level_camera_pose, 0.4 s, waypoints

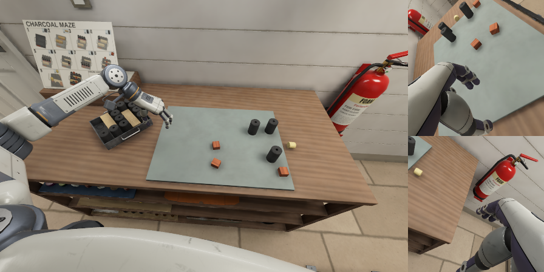R 569 338 121, 0 100 0, 21 0 98, 96, tips 15 -12 123, 21 106 124, 4 106 125, -13 107 122, -28 104 102. L -189 489 444, -1 100 0, -100 -1 7, 66, tips 15 -6 124, 24 -87 125, 6 -87 126, -10 -41 65, -22 -39 60. Base. Head 12 52. Camera 600, 0 79 61, 100 0 0
R642584280500600500521500598096t500500500i500500500m500500500r500500500l500500500 L453622361499600500400499507066t500500500i500500500m500500500r500500500l500500500 B500500500 E500500

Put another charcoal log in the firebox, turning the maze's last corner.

L491623364500600500403500474066
